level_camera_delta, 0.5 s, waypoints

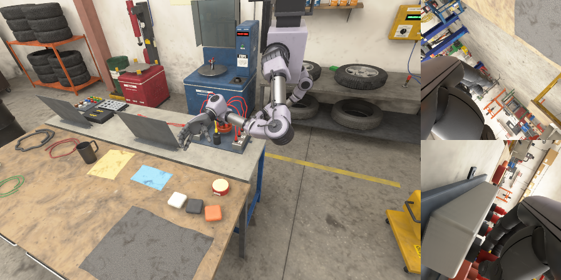R 195 932 1376, -97 24 8, -9 0 -100, 11, tips 14 35 124, 22 61 126, 5 61 125, -12 43 55, -28 40 51. L -104 573 719, -1 18 -98, 95 -30 -7, 96, tips 15 12 123, 26 -105 124, 5 -106 125, -16 -106 122, -40 -102 103. Base. Camera 1019, -5 61 79, 100 8 0

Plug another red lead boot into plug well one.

R500502501501501498489t504530486i498481492m500486493r500500500l500500500 L501500501500500500500 B500500500
